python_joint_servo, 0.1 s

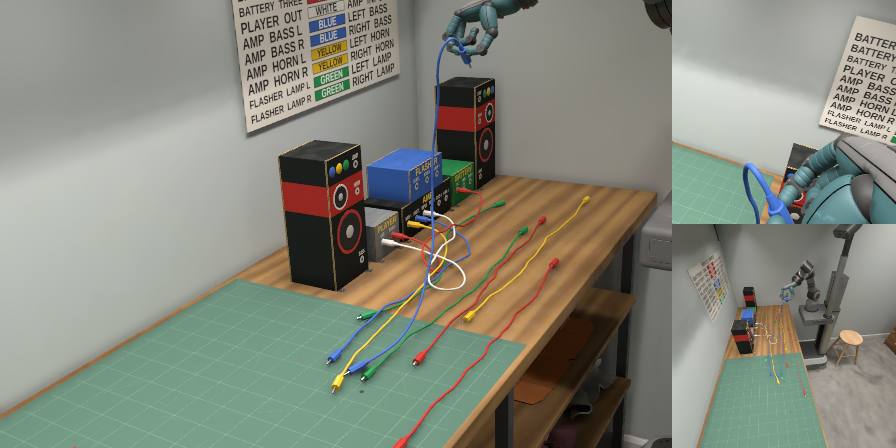R joints -29 26 51 58 123 -71 -86, 389 456 451, 11 52 -85, 99 -16 3, 3, tips 14 27 91, 16 47 92, 6 37 55. Torso joints 546. Base. Camera -145 1584 664, 54 -77 -35, -83 -55 -7
arm.servo_j([-0.511, 0.450, 0.898, 1.015, 2.150, -1.236, -1.498])
arm.gripper.move(0.003)
arm.move_thumb(0.014, 0.027, 0.091)
arm.move_index(0.016, 0.047, 0.092)
arm.move_middle(0.006, 0.037, 0.055)
torso.move(0.546)
base.move(0.000, 0.000, 0.000)

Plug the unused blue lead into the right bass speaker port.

arm.servo_j([-0.435, 0.498, 1.061, 1.017, 2.040, -1.277, -1.471])
arm.gripper.move(0.000)
arm.move_thumb(0.014, 0.031, 0.089)
arm.move_index(0.016, 0.043, 0.090)
